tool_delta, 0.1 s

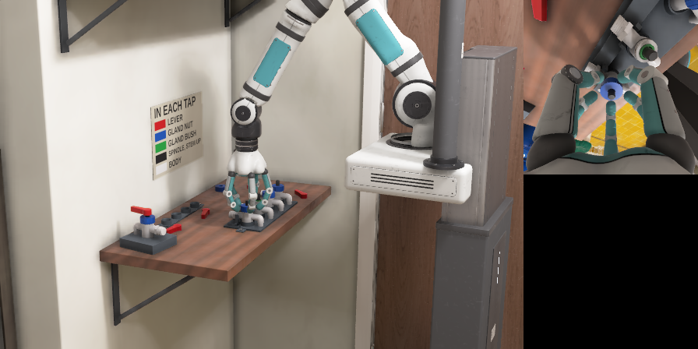R -38 605 2002, 1 100 0, 78 0 -63, 46, tips 0 -30 146, 29 -10 146, 18 25 147, -18 25 147, -29 -10 146. Base. Camera 666, 0 25 97, 100 0 0

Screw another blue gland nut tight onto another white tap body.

R500501500500500466501i500500500m500500500r500500500l500500500 B500500500
